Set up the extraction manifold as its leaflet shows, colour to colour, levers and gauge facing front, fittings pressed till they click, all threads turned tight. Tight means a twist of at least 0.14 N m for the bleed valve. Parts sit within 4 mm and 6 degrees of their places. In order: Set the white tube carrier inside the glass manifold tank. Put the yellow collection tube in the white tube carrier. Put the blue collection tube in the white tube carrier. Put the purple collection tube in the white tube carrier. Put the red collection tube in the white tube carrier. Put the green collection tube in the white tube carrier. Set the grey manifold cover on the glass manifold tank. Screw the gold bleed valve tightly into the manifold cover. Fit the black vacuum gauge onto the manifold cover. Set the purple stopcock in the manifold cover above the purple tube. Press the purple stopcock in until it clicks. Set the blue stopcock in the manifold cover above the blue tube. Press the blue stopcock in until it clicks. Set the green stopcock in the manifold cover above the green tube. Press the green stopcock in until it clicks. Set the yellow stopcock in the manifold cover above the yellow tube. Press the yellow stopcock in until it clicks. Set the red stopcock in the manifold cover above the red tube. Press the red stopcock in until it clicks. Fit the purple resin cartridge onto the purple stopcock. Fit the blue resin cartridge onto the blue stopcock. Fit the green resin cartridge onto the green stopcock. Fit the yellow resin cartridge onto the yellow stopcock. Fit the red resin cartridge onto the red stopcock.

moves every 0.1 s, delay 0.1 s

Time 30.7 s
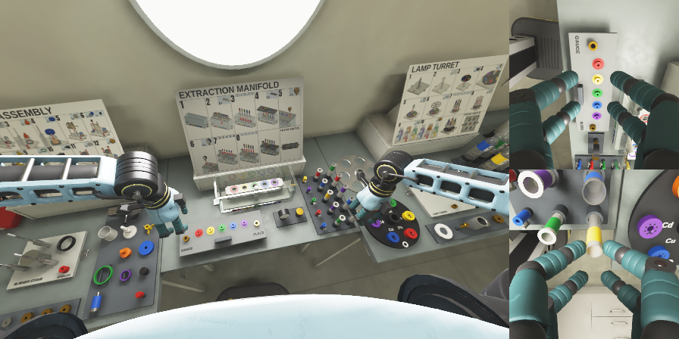C554 R587650308503598480598500518014t519486631i519516631m481515631r481486631e621557264 L446626298500600500480500598031t519523631i519477631m481477631r481523631e381542270 E495555

Rt500503498i500494498m500496498r500505498
hold
Rt500505499i500493498m500496499r500505499
Rr500503499
hold
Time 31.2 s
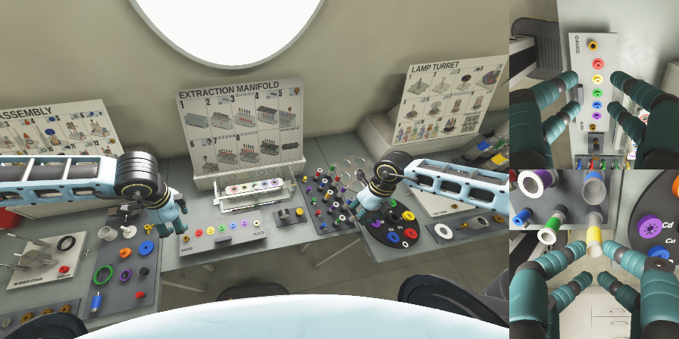C554 R587650308503598480598500518012t519486631i519514631m481511629r481491629e621557264 L446626298500600500480500598031t519523631i519477631m481477631r481523631e381542270 E495555

hold
Rm500499500
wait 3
R499490499
R499480499
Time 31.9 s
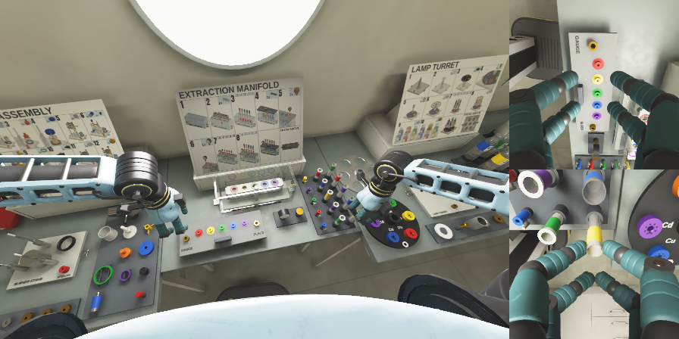C554 R587650308503598480598500518012t519487631i519515631m481508629r481493629e621557264 L446626298500600500480500598031t519523631i519477631m481477631r481523631e381542270 E495555

R498468500
R494460501
R484456503t500505498i500492497m500499499r500501499
R472456507i500491497m500498499r500502499
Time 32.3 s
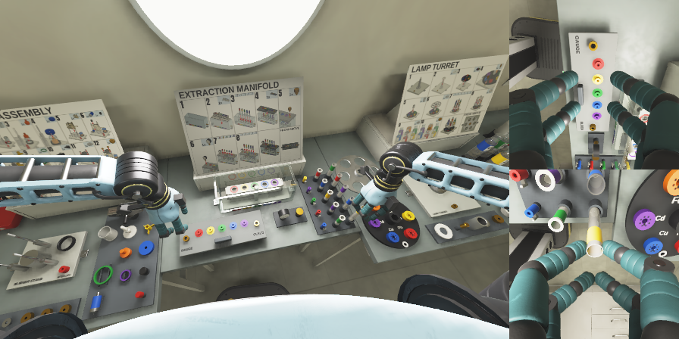C554 R586640309503598480598500518012t519487631i519515631m481508629r481493629e622555261 L446626298500600500480500598031t519523631i519477631m481477631r481523631e381542270 E495555

R457460512
R445464515
R437469518
R432474519
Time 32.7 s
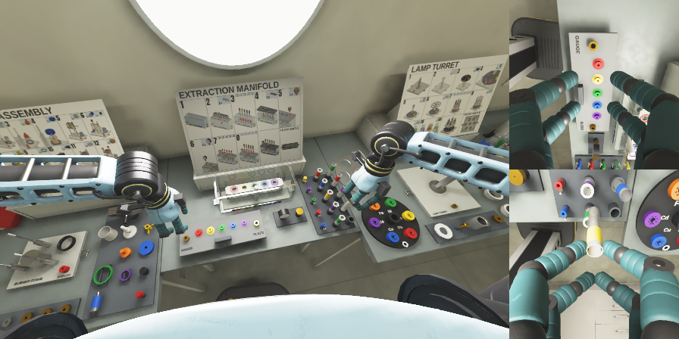C554 R573628313504598480598500518011t519487631i519515631m481508629r481493628e620555266 L446626298500600500480500598031t519523631i519477631m481477631r481523631e381542270 E495555

R430479520m500499500r500501500e465506555
R428482520500500500500t500503499i500494498m500502501r500498501
R428485520
R427487520
